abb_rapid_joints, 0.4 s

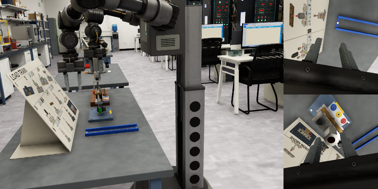R joints 106 -2 -105 112 -69 9 141, 404 3 1017, 0 0 -100, -88 47 0, 42. L joints 109 34 -122 110 -65 8 -108, 500 263 990, 0 0 -100, -100 2 0, 42. Torso joints 793. Base. Camera 351 1436 1242, -13 -96 -25, -99 14 -5
T_ROB_R: MoveAbsJ [106.3,-1.5,-105.2,111.7,-69.4,9.4,140.8], vmax, fine, tool0;
T_ROB_R: g_MoveTo 41.7;
T_ROB_L: MoveAbsJ [108.9,33.9,-122.2,109.9,-64.7,7.6,-108.1], vmax, fine, tool0;
T_ROB_L: g_MoveTo 41.8;
Set_torso [793.4];
Set_base [0.0,0.0,0.0];

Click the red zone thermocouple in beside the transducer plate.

T_ROB_R: MoveAbsJ [114.0,3.8,-109.1,110.3,-67.9,18.2,122.4], vmax, fine, tool0;
T_ROB_R: g_MoveTo 29.7;
T_ROB_L: MoveAbsJ [109.0,33.9,-122.2,109.9,-64.7,7.7,-108.1], vmax, fine, tool0;
